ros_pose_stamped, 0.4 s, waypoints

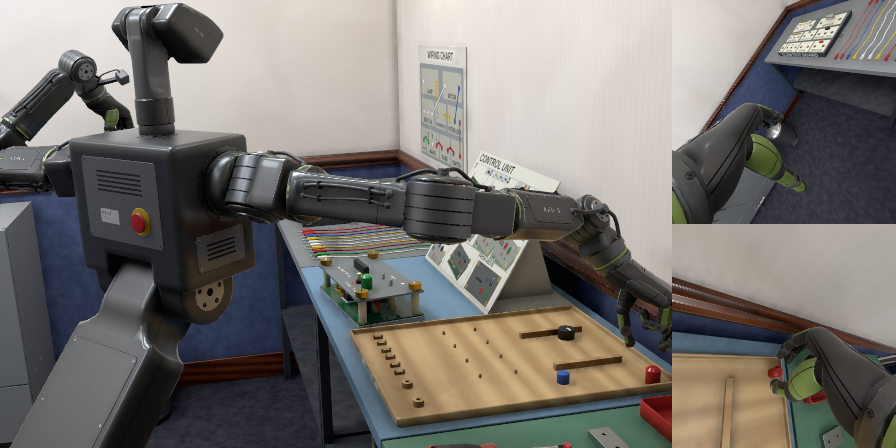R 368 -728 72, -2 0 -100, 32 -95 -1, 34, tips 15 22 125, 24 72 126, 6 71 125, -10 40 66, -21 39 60. L 299 499 322, 0 0 -100, -94 -35 0, 96, tips 15 12 123, 21 -106 124, 4 -106 125, -13 -107 122, -28 -104 102. Base. Camera -821 -1066 579, 75 61 -25, 62 -78 -5
right_pose: {position: {x: 0.3683, y: -0.7276, z: 0.0720}, orientation: {x: -0.987, y: -0.161, z: 0.011, w: 0.002}}
right_gripper: {position: 0.0340}
right_thumb: {thumb_x: 0.0153, thumb_y: 0.0223, thumb_z: 0.1247}
right_index: {index_x: 0.0241, index_y: 0.0717, index_z: 0.1256}
right_middle: {middle_x: 0.0062, middle_y: 0.0710, middle_z: 0.1252}
right_ring: {ring_x: -0.0097, ring_y: 0.0398, ring_z: 0.0658}
right_little: {little_x: -0.0211, little_y: 0.0387, little_z: 0.0597}
left_pose: {position: {x: 0.2990, y: 0.4990, z: 0.3222}, orientation: {x: 0.820, y: -0.572, z: -0.001, w: 0.002}}
left_gripper: {position: 0.0960}
left_thumb: {thumb_x: 0.0151, thumb_y: 0.0120, thumb_z: 0.1231}
left_index: {index_x: 0.0211, index_y: -0.1057, index_z: 0.1242}
left_middle: {middle_x: 0.0040, middle_y: -0.1062, middle_z: 0.1253}
left_ring: {ring_x: -0.0125, ring_y: -0.1069, ring_z: 0.1215}
left_little: {little_x: -0.0281, little_y: -0.1044, little_z: 0.1022}
base: {forward: 0.0000, left: 0.0000, turn_left: 0.000}

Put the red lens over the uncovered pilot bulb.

right_pose: {position: {x: 0.3681, y: -0.7277, z: 0.0660}, orientation: {x: -0.987, y: -0.158, z: 0.012, w: 0.000}}
right_gripper: {position: 0.0339}
right_thumb: {thumb_x: 0.0146, thumb_y: 0.0224, thumb_z: 0.1247}
right_middle: {middle_x: 0.0062, middle_y: 0.0707, middle_z: 0.1252}
right_ring: {ring_x: -0.0097, ring_y: 0.0397, ring_z: 0.0657}
right_little: {little_x: -0.0213, little_y: 0.0391, little_z: 0.0594}
left_pose: {position: {x: 0.2986, y: 0.4993, z: 0.3221}, orientation: {x: 0.820, y: -0.572, z: -0.001, w: 0.003}}
base: {forward: 0.0001, left: 0.0000, turn_left: 0.000}
